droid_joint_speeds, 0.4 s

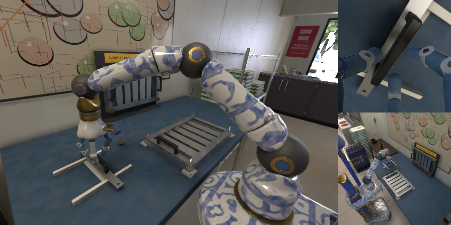R joints -11 47 33 73 -25 68 -47, 547 280 928, 0 0 -100, -4 100 0, 34, tips 0 -25 147, 21 12 146, -22 12 146. Torso joints 502. Base. Camera 73 455 1301, 59 -70 -39, -74 -66 7

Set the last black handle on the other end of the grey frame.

[0.00, 0.03, -0.02, 0.03, -0.01, -0.06, 0.01, 0.84, 0.000, 0.018, -0.001, -0.009, -0.005, 0.001, 0.010, -0.005, 0.000, 0.000, 0.000, 0.000, 0.000]
